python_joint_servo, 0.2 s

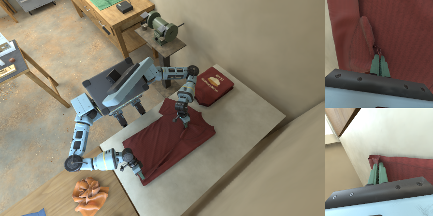R joints 113 44 -101 114 -146 70 -3, 593 -193 26, 68 -3 -73, -73 2 -68, 4. L joints 94 66 -73 128 59 -78 -34, 477 284 26, 37 -4 -93, -92 10 -37, 4. Torso joints 357. Base. Camera 812 -76 1215, -42 23 -88, 58 81 -7
right.servo_j([1.980, 0.765, -1.762, 1.989, -2.540, 1.230, -0.058])
right.gripper.move(0.004)
left.servo_j([1.642, 1.150, -1.272, 2.226, 1.037, -1.359, -0.601])
left.gripper.move(0.004)
torso.move(0.357)
base.move(0.000, 0.000, 0.000)

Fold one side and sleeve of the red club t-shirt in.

right.servo_j([1.981, 0.767, -1.762, 1.989, -2.541, 1.226, -0.062])
right.gripper.move(0.003)
